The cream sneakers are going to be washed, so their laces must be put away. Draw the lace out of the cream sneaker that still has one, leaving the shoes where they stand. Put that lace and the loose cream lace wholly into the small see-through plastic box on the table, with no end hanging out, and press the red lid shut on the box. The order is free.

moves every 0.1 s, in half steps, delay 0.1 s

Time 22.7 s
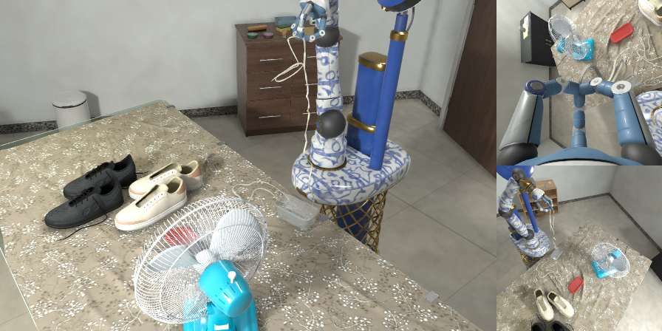C533 R539617597461568438530573561000t500492634i506505634m493504634e570641681

hold
hold
hold
hold
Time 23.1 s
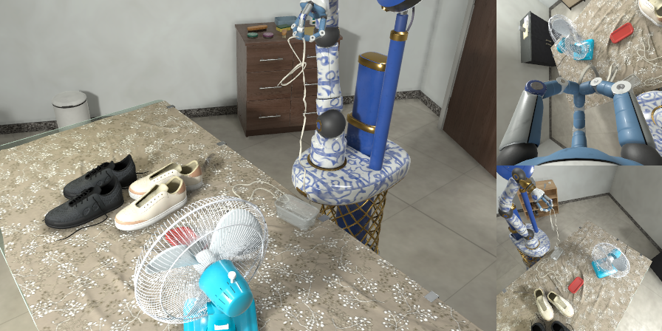C533 R539617597461568438530573561000t500492634i506505634m493504634e570641681

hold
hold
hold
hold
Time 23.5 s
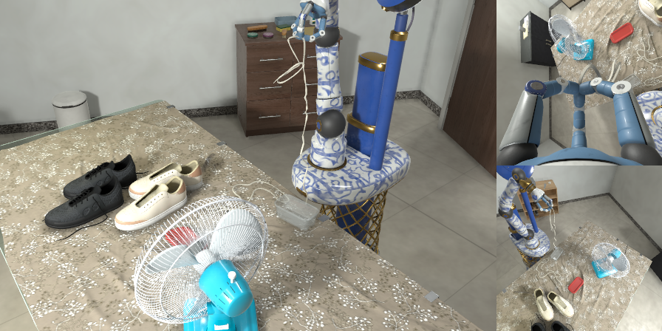C533 R539617597461568438530573561000t500492634i506505634m493504634e570641681

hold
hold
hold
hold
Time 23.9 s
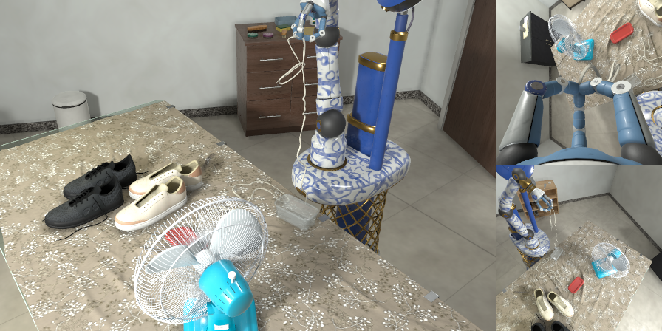C533 R539617597461568438530573561000t500492634i506505634m493504634e570641681

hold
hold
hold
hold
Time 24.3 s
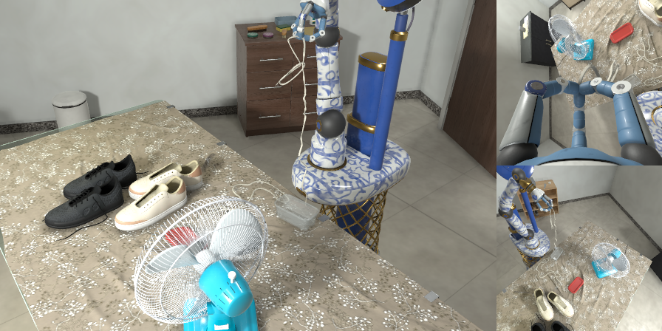C533 R539617597461568438530573561000t500492634i506505634m493504634e570641681

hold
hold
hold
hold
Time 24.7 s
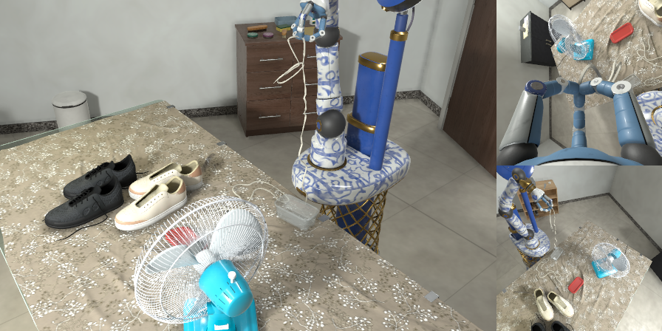C533 R539617597461568438530573561000t500492634i506505634m493504634e570641681

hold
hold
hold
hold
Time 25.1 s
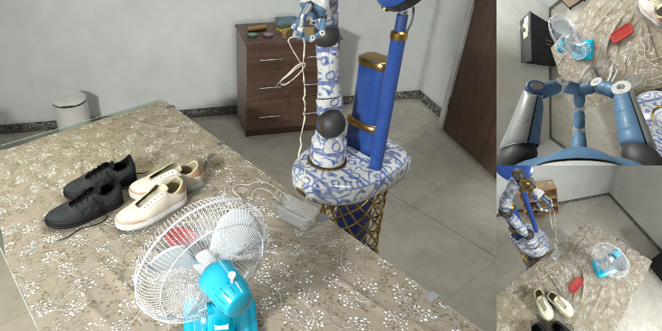C533 R539617597461568438530573561000t500492634i506505634m493504634e570641681

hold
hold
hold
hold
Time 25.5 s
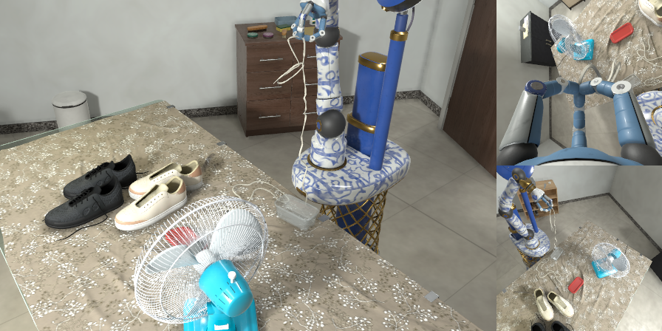C533 R539617597461568438530573561000t500492634i506505634m493504634e570641681

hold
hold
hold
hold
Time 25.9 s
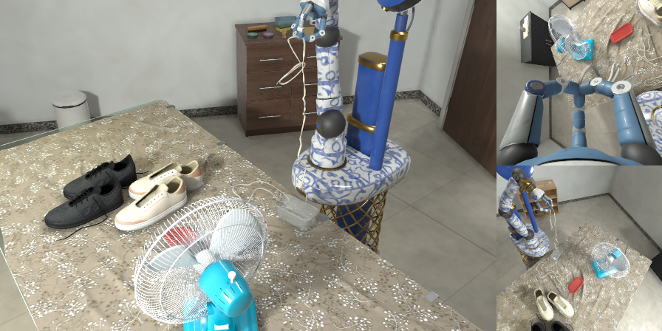C533 R539617597461568438530573561000t500492634i506505634m493504634e570641681

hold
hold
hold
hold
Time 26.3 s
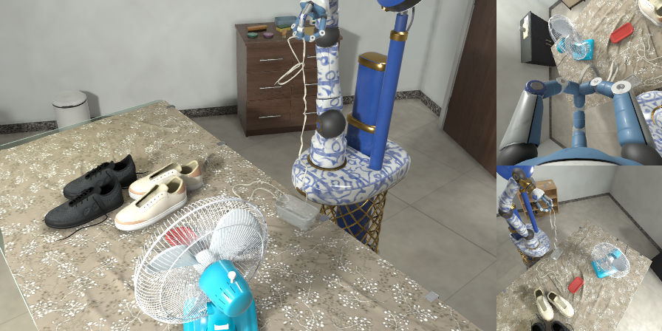C533 R539617597461568438530573561000t500492634i506505634m493504634e570641681

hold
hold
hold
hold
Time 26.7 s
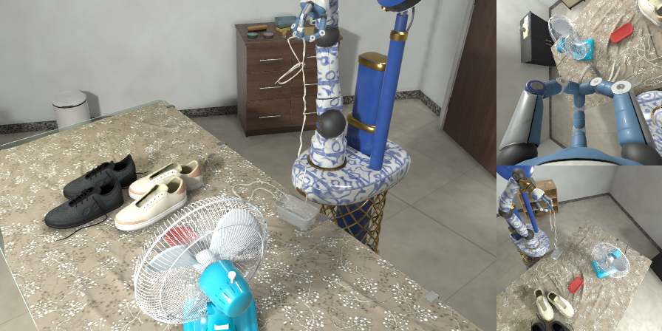C533 R539617597461568438530573561000t500492634i506505634m493504634e570641681

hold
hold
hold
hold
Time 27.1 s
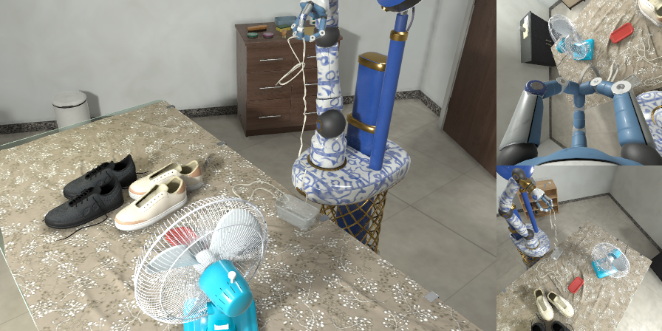C533 R539617597461568438530573561000t500492634i506505634m493504634e570641681

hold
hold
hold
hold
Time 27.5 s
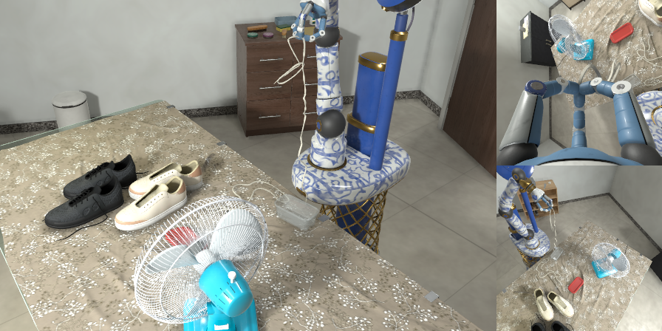C533 R539617597461568438530573561000t500492634i506505634m493504634e570641681

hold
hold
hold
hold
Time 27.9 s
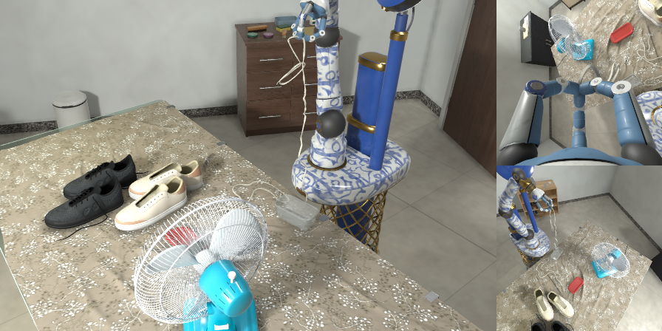C533 R539617597461568438530573561000t500492634i506505634m493504634e570641681

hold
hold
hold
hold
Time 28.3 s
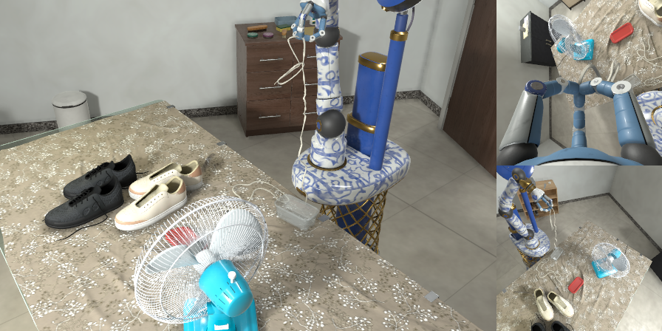C533 R539617597461568438530573561000t500492634i506505634m493504634e570641681

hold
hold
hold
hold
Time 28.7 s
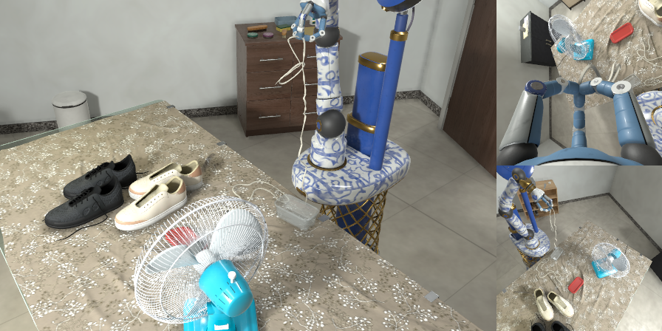C533 R539617597461568438530573561000t500492634i506505634m493504634e570641681

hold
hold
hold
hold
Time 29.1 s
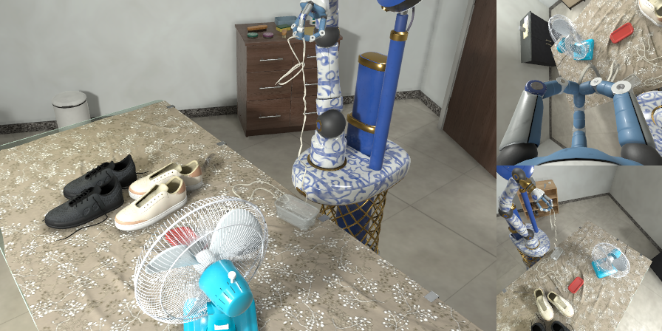C533 R539617597461568438530573561000t500492634i506505634m493504634e570641681

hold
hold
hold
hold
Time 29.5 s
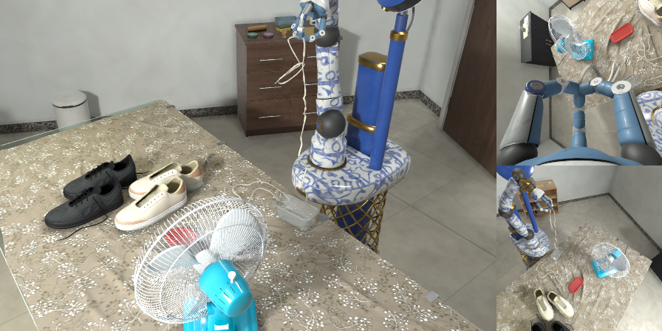C533 R539617597461568438530573561000t500492634i506505634m493504634e570641681

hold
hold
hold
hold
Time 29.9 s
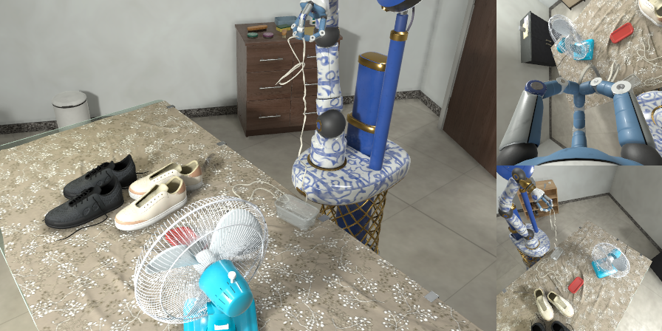C533 R539617597461568438530573561000t500492634i506505634m493504634e570641681

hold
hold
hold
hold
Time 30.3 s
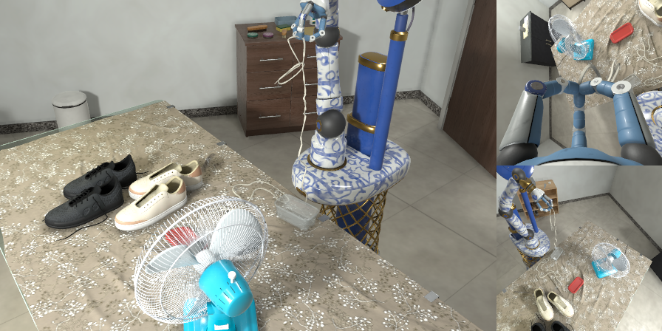C533 R539617597461568438530573561000t500492634i506505634m493504634e570641681

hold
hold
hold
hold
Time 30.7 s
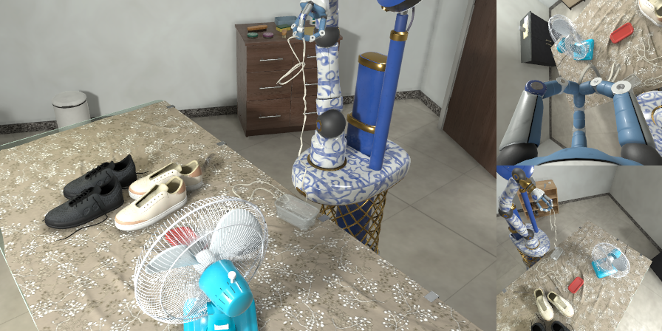C533 R539617597461568438530573561000t500492634i506505634m493504634e570641681

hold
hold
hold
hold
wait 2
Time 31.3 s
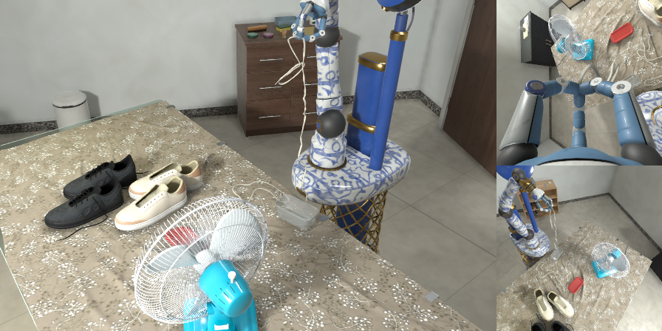C533 R539617597461568438530573561000t500492634i506505634m493504634e570641681

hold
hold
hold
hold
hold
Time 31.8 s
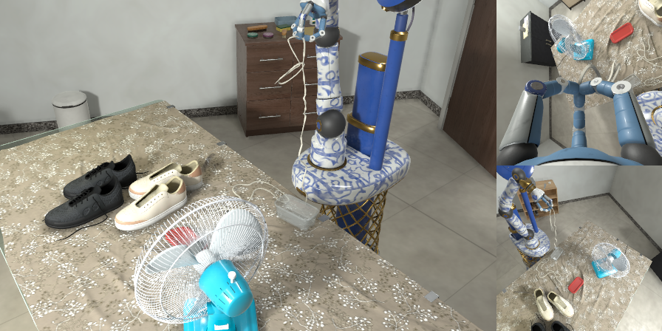C533 R539617597461568438530573561000t500492634i506505634m493504634e570641681

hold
R505478507493500505500
R512454513485498510500
R516430519482498509500
R520418522484498509500
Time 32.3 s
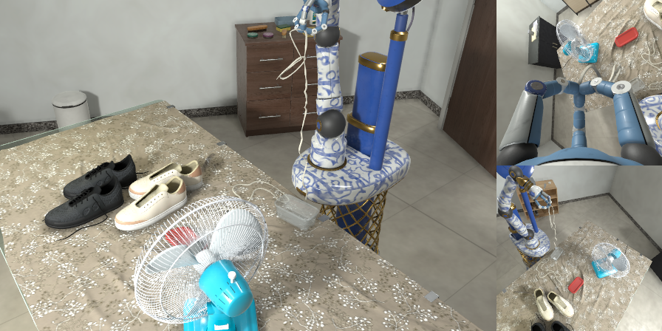C533 R541607600458560432526580555000t500492634i506505634m493504634e572641681

R517428517487500505500
R512452513488502503500
R499496503491506499500
R490538496493508494500
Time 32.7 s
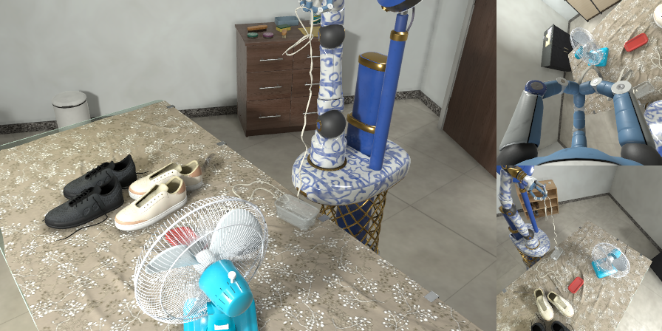C533 R543598602456554428525584547000t500492634i506505634m493504634e574640676

R483574494498510490500
R483598494503510486500
R492606501509512479500e484522562
R501604513513512473500e488518546
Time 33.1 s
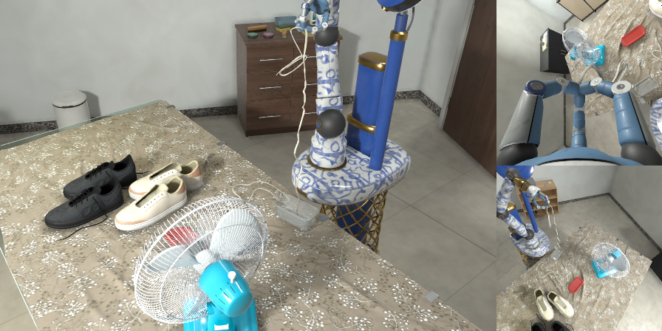C533 R541617601456559433538580546000t500492634i506505634m493504634e570645692

R507594517514510475500e494516535
R509578516511510480500
R506546509508506488500
R501516504
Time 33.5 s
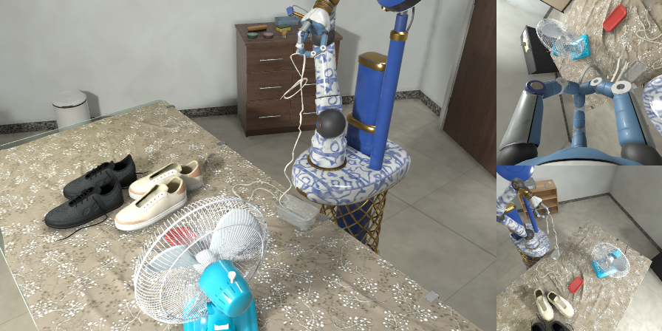C533 R542634604461570440552570549000t500492634i506505634m493504634e570648699

hold
hold
R500500500
hold
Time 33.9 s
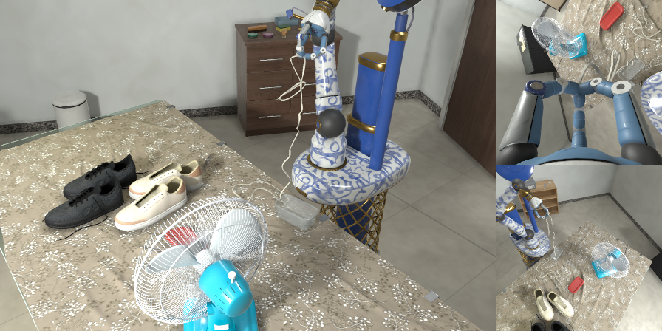C533 R542634605461571441552570549000t500492634i506505634m493504634e570647699

hold
hold
hold
hold
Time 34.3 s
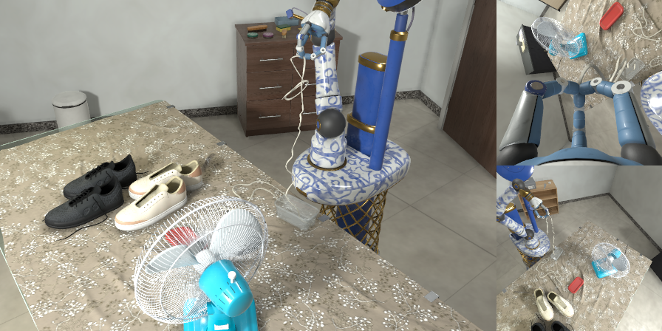C533 R542634605461571441552570549000t500492634i506505634m493504634e570647699

hold
hold
hold
hold
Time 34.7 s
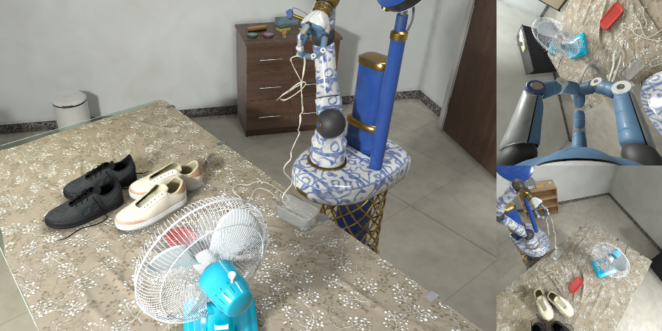C533 R542634605461571441552570549000t500492634i506505634m493504634e570647699

hold
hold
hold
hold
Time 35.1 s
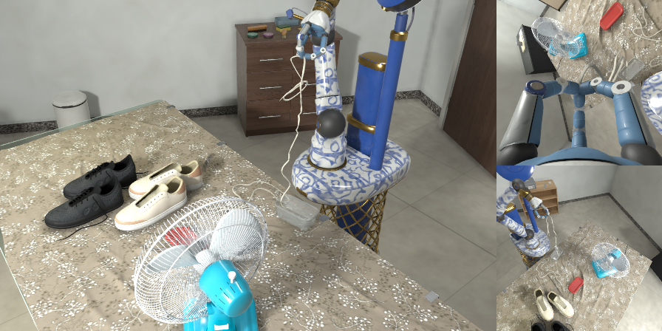C533 R542634605461571441552570549000t500492634i506505634m493504634e570647699

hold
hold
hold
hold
